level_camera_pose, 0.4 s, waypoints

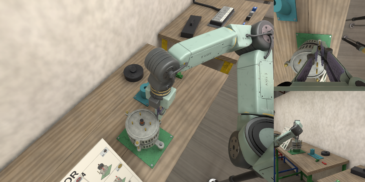R 37 518 286, 0 100 0, 81 0 -59, 7. Base. Camera 700, -8 79 60, 100 10 0
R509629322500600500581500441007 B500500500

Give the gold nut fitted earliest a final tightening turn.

R509630322500600500580500440022
